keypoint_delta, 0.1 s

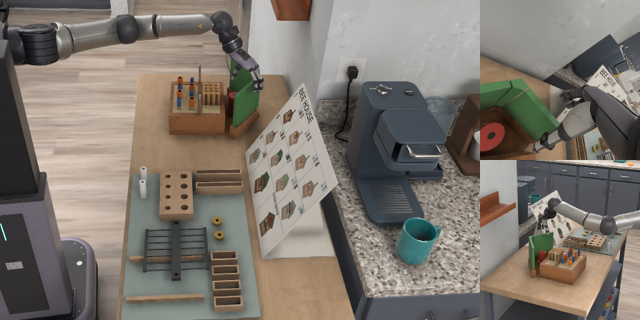R 75 894 1420, -2 100 -2, 86 0 -51, 81, tips 13 -9 104, 18 88 105, 4 89 105, -11 83 104. Base. Camera 1897, 4 65 76, 100 -6 0

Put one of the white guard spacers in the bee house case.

R500499500500500499500500499t500500501i500500500m500501500r500506499 B500500500
